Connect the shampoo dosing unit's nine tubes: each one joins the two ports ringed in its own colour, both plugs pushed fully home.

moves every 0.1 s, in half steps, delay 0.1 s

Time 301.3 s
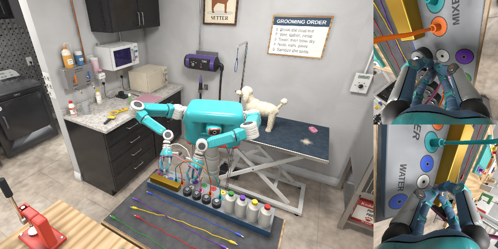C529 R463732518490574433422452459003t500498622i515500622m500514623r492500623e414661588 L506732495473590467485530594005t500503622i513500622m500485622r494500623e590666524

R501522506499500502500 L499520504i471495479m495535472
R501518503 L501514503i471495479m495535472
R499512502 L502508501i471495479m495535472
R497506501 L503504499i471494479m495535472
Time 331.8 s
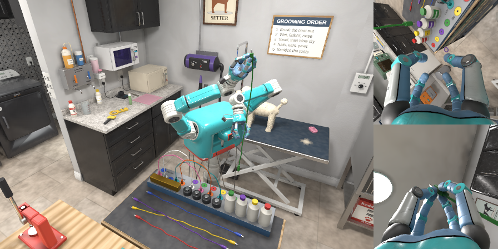C529 R562550473530423443594533504007t500494622i516500623m500515622r494500623e482620501 L575669511507580441423542548044t500528623i529500623m500471623r472500624e634622579

R533498581497494512500e509478523
R526498573495496511500
R524496566495496511500
R521498555496496509500
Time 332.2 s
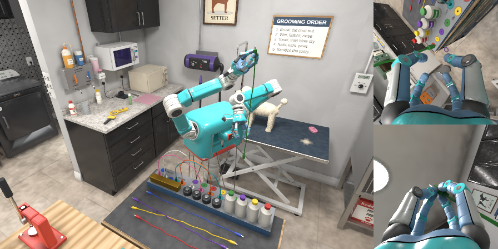C529 R570550490538425447591542506007t500494622i516500623m500515622r494500623e484616506 L575669511507580441423542548044t500528623i529500623m500471623r472500624e634622579

R518498545497498508500
R513498535498498506500
R508496527497498505500
R503496514
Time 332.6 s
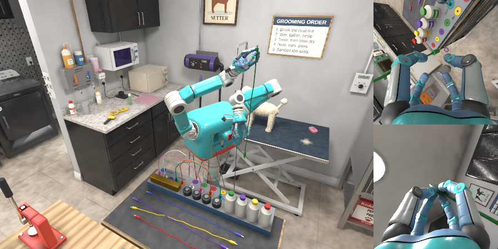C529 R574550500544426449588547507007t500494622i516500623m500515622r494500623e485614508 L575669511507580441423542548044t500528623i529500623m500471623r472500624e634622579

R499498504
hold
hold
hold
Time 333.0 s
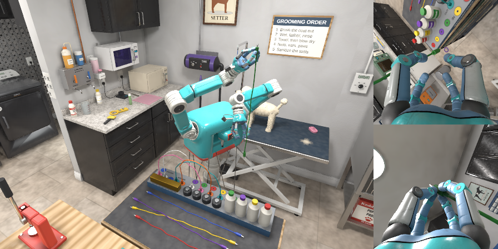C529 R574550501544426449588548507007t500494622i516500623m500515622r494500623e485614508 L575669511507580441423542548044t500528623i529500623m500471623r472500624e634622579

hold
hold
hold
hold
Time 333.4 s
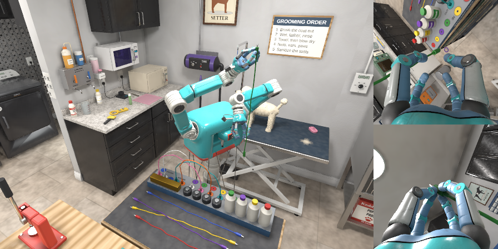C529 R574550501544426449588548507007t500494622i516500623m500515622r494500623e485614508 L575669511507580441423542548044t500528623i529500623m500471623r472500624e634622579

L499510497
L501524491
L504538483
L506548480
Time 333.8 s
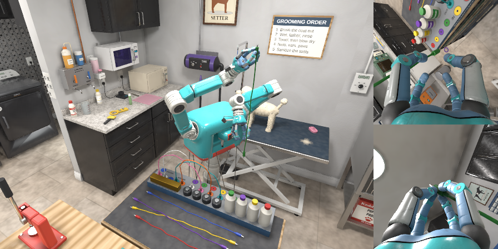C529 R574550501544426449588548507007t500494622i516500623m500515622r494500623e485614508 L575673510507580441423542548044t500528623i529500623m500471623r472500624e634624577

L505550477
L504544476
L505536477
L504528479
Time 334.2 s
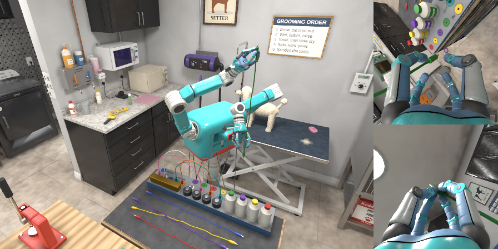C529 R574550500544426449588548507007t500494622i516500623m500515622r494500623e485614508 L576684504506580441423542548044t500528623i529500623m500471623r472500624e634629572

L503518481
L500508486
L500502493
hold
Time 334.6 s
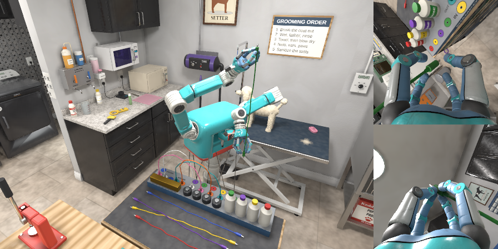C529 R574550500544426449588548507007t500494622i516500623m500515622r494500623e485614508 L577688500506580441423542548044t500528623i529500623m500471623r472500624e634631570

hold
hold
L501498503t500496500i496500500m500505500r505500500
L501498506t500495500r506500500
Lt500495500i496500500m500505500
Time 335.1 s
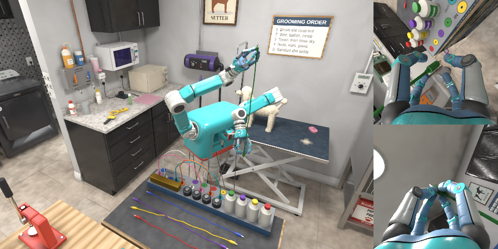C529 R574550500544426449588548507007t500494622i516500623m500515622r494500623e485614508 L577688500506580441423542548041t500527623i527500623m500473623r473500624e634631570

Lt500495500i496500500m500506500r506500500
Lt500495500i496500500m500506500r506500500
Lt500495500i496500500m500506500r506500500
Lt500495500i496500500m500506499r506500499
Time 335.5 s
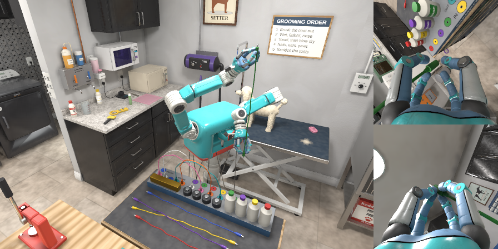C529 R574550500544426449588548507007t500494622i516500623m500515622r494500623e485614508 L578688501506580441423542548028t500520623i523500623m500479623r480500624e634631570

Lt500495500i496500500m500506499r506500499
Lt500495500i495500500m500505500r506500500
Lt500495500i495500500m500505500r505500500
Lt500495500i501500500m500499500r505500500
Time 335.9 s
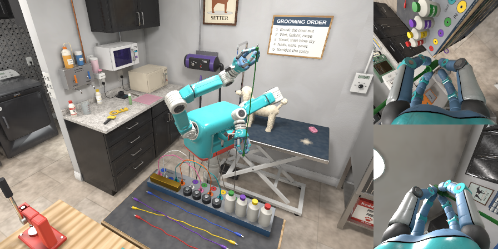C529 R574550500544426449588548507007t500494622i516500623m500515622r494500623e485614508 L578688501506580441423542548017t500514623i519500623m500484623r486500623e634631570

Lt500495500i501500500r506500500
Lt500495500r506500500
Lt500495500r506500500
Lt500495500r506500500
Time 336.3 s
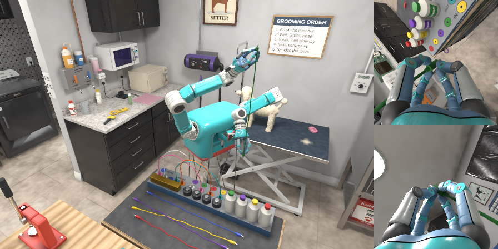C529 R574550501544426449588548507007t500494622i516500623m500515622r495500623e485614508 L578688501506580441423542548012t500509623i520500624m500483623r492500624e634631570

Li498500500m500501500r504500499
Lt500490494i484500493m500515493r516500490
Lt500481486i472500483m500527483r528500477
Lt500475479i465500474m500534474r535500466
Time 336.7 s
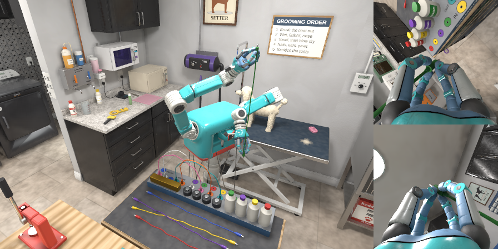C529 R574550501544426449588548507007t500494622i516500623m500515622r495500623e485614508 L578688501506580441423542548007t500506624i517500623m500486622r494500624e634631570

Lt500477480
Lm500531476r533500468
L500498500
Lt500478482
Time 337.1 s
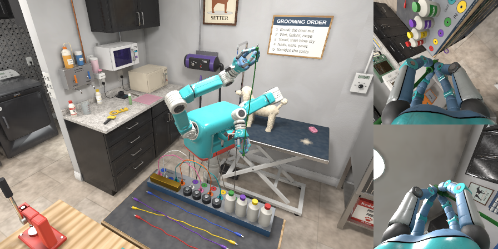C529 R574550501544426449588548507007t500494622i516500623m500515622r494500623e485614508 L578688501506580441423542548004t500505621i516500622m500487621r496500623e634631570

Lm500530477
L499498502 B500500499
B496500492
B489501478
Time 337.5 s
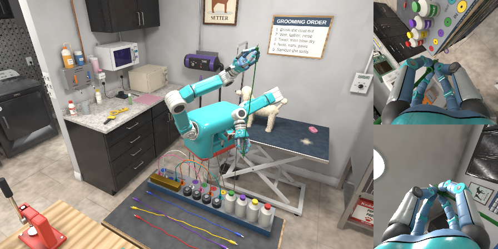C529 R574550500544426449588548506007t500494622i516500623m500515622r495500623e484614509 L577688500506580441424542549004t500505621i516500622m500487621r496500623e634631570

L494496506 B482500463
B477499454
R496496507 B472498441
R498498499500502500500 L500498500 B470497430
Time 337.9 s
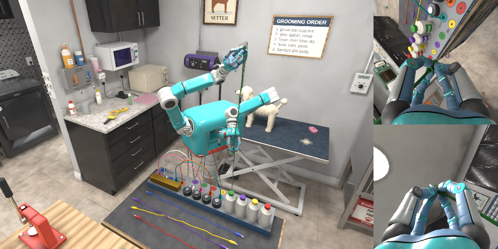C529 R557550509537426444588548495007t500494622i516500623m500515622r495500623e470614528 L560688508498580440430542558004t500505621i516500622m500487621r496500623e626631569

B469496423
B470495421
L500498500 B473494421
L501500498500502500500 B478493423
